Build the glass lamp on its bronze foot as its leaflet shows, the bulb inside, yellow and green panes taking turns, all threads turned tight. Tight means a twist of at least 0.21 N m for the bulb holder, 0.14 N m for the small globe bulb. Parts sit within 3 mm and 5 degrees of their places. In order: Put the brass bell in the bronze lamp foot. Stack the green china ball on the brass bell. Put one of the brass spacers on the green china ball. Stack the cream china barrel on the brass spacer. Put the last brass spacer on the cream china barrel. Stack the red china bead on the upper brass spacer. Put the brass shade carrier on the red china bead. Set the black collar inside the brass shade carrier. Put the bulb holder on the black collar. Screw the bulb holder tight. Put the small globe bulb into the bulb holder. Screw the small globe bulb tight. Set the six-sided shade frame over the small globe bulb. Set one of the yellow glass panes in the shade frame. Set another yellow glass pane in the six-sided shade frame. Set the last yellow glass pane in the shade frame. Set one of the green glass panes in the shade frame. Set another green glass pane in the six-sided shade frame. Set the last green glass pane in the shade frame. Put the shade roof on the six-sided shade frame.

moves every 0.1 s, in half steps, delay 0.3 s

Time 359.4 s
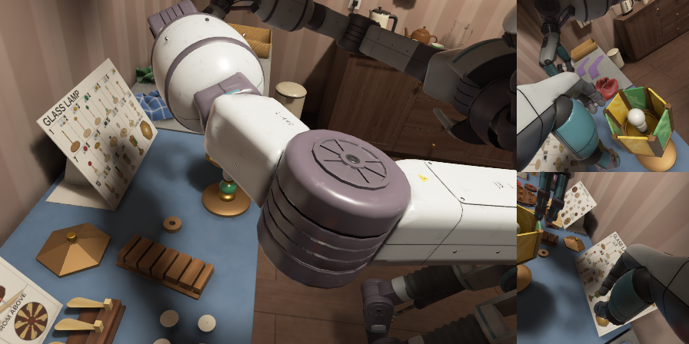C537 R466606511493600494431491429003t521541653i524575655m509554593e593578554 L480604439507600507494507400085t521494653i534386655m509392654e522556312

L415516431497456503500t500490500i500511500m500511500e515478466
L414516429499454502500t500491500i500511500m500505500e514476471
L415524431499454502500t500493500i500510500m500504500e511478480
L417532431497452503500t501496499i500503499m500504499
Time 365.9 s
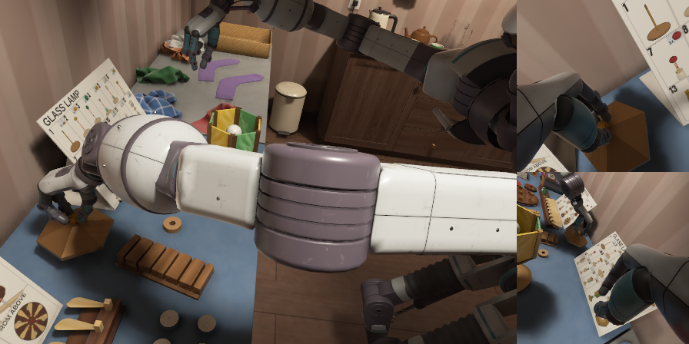C537 R466606511494600494431491429003t521541653i524575655m509554593e593579554 L415653392498600500600502495013t522458653i533425654m509423654e521560317

L539390518e519432486
L539386518499502498500e521434485
L539388518e525434486
L542388521e524436491
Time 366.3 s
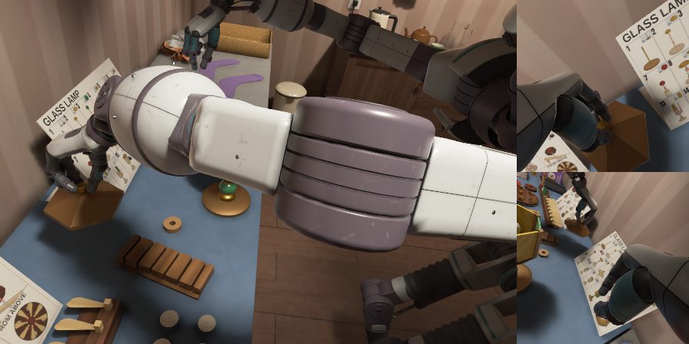C537 R466606511494600494431491429003t521541653i524575655m509554593e593578554 L422631395497600500600503495013t522457653i533426655m509424654e524545312

L549392523e526438490
L560402528e526442490
L570412533501502498500e527442492
L585430540e528442496
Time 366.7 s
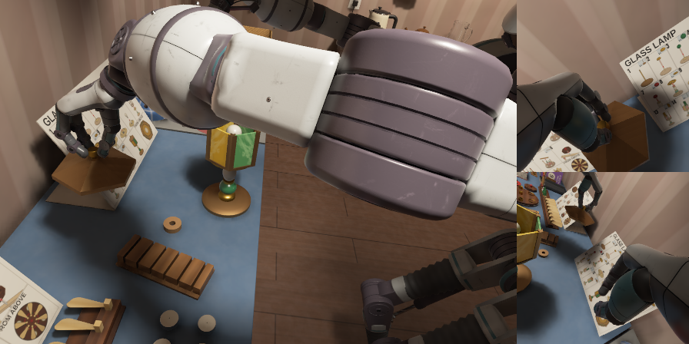C537 R466606511494600494431491429003t521541653i524575655m509554593e593579554 L431609399498600500600502494013t522457653i533426655m509424654e529532309

L594444543
L602464547
L602476549e519460509
L607492550499502498500e515468510
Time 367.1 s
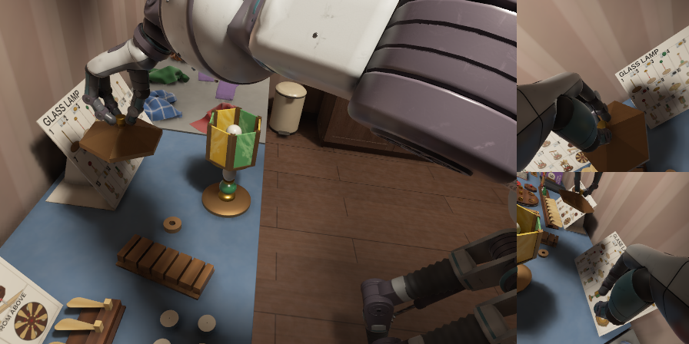C537 R466606511494600494431491429003t521541653i524575655m509554593e593578554 L446593406498600501600502493013t522457653i533426655m509424654e534520307

L607496550e502494506
L609504551e494506508
L605508550e497494520
L604516548e501482531
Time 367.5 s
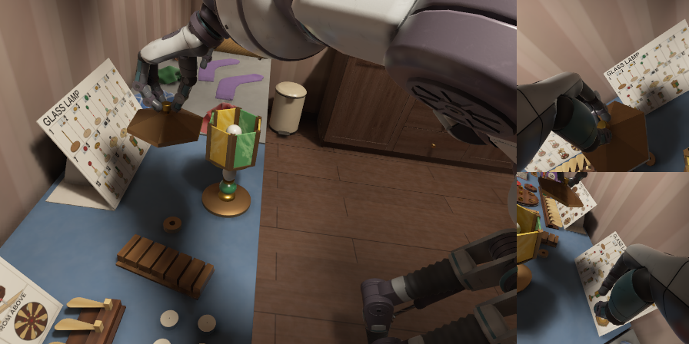C537 R466606511494600494431491429003t521541653i524575655m509554593e593579554 L467589415498600501600502493013t522457653i533426655m509424654e538512307

L600520548e500482535
L580524537e498490530
L554524526499502498500e497498524
L524514510
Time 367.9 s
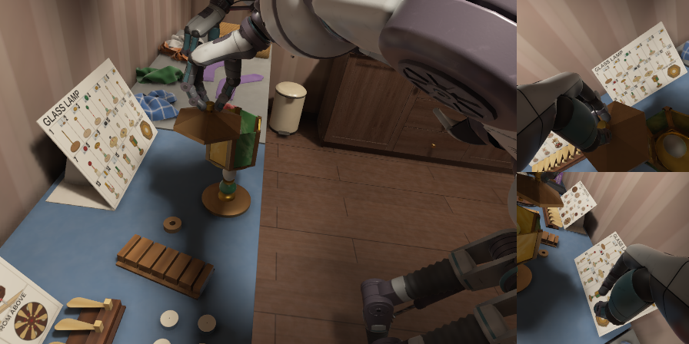C537 R466606511494600494431491429003t521541653i524575655m509554593e592579554 L488591425498600501600502492013t522457653i533425655m509424654e538511310

L507504502
hold
hold
hold
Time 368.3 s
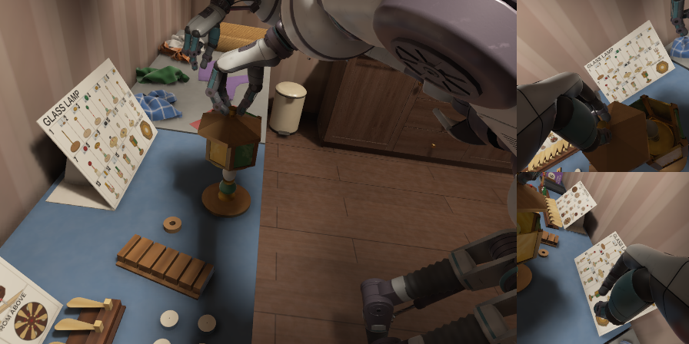C537 R466606512494600494431491429003t521541653i524575655m509554593e593579554 L497595429498600500600502492013t522457653i533425655m509424654e538509315

hold
hold
L501498502t500492498m499505498
hold
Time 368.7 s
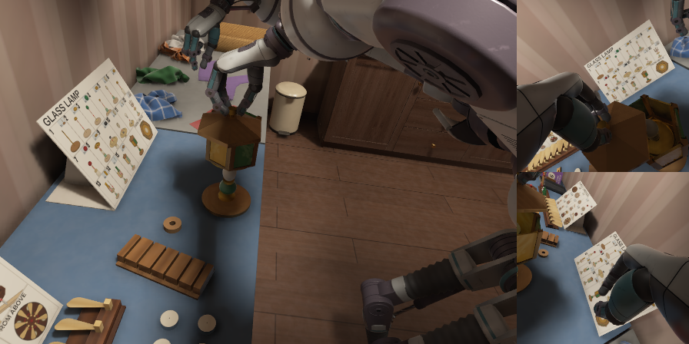C537 R466606511494600494431491429003t521541653i524575655m509554593e593579554 L497595429498600500600502492013t522457653i533425655m509424654e538510315

hold
hold
L503502518
L506504536500502500500
L507506552e490500549
